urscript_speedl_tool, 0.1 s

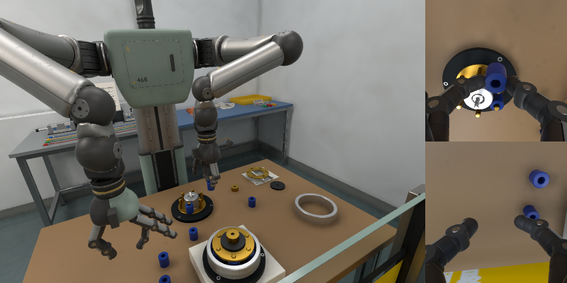R -217 378 365, 0 100 0, 92 0 38, 40, tips 0 -30 145, 23 103 129, 0 28 147, -23 103 129. L -33 390 645, 0 100 -1, 44 -1 -90, 19, tips 0 19 144, 23 -84 142, 0 -18 146, -23 -85 141. Base. Camera 494, -2 36 93, 100 6 0

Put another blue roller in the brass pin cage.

speedl(in_tool([0.001, -0.008, 0.001, 0.00, 0.00, 0.00]), a=5) # right
rq_move(175) # right
set_thumb([0.000, 0.000, 0.000]) # right
set_index([0.000, 0.000, 0.000]) # right
set_middle([0.000, 0.000, 0.000]) # right
set_ring([0.000, 0.000, 0.000]) # right
speedl(in_tool([-0.072, -0.062, 0.061, 0.00, 0.00, 0.00]), a=5) # left
rq_move(247) # left
set_thumb([0.000, 0.000, 0.000]) # left
set_index([0.000, 0.000, 0.000]) # left
set_middle([0.000, 0.000, 0.000]) # left
set_ring([0.000, 0.014, 0.009]) # left
set_base([0.000, 0.000, 0.00])
